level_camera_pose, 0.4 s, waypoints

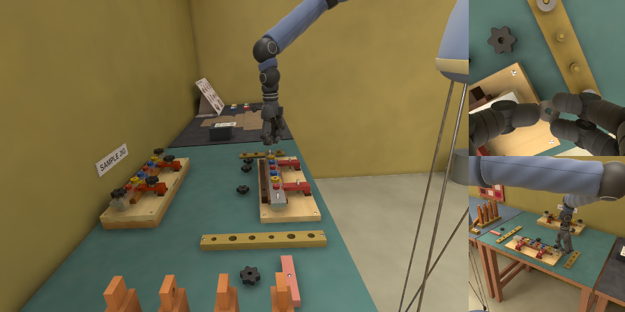R 122 351 1021, -1 100 0, 55 0 84, 10, tips 0 -18 158, 15 15 159, -15 15 159. Camera 426, -3 36 93, 100 9 0
R531588505499600500555500584010t500500500i500500500m500500500

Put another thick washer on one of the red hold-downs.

R538585481500600500556500583000t500502499i500499499m500498499
